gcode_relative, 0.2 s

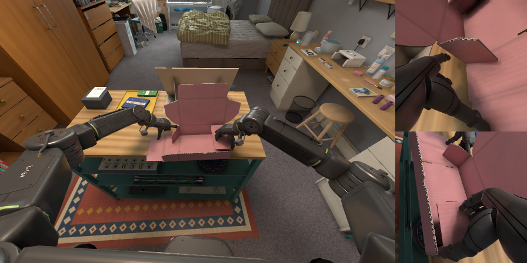R 508 -96 894, -6 -6 -100, 65 76 -9, 65, tips 13 1 104, 18 78 106, 3 79 105, -11 78 102, -23 77 91. L 611 189 813, 3 -5 -100, -43 90 -6, 76, tips 20 12 102, 20 -120 83, 5 -34 54, -8 -31 50, -18 -32 46. Base. Camera 131 4 1401, 65 3 -76, 5 -100 0

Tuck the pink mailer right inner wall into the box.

T1 G91 G1 X-0.4 Y0.0 Z0.3 A0.0 B0.0 C-1.0 S65.8
T2 G91 G1 X-3.1 Y-1.0 Z-4.9 A-0.9 B-0.2 C-0.2 S61.5
T2 M100 (thumb) 3.5 -0.5 -0.2
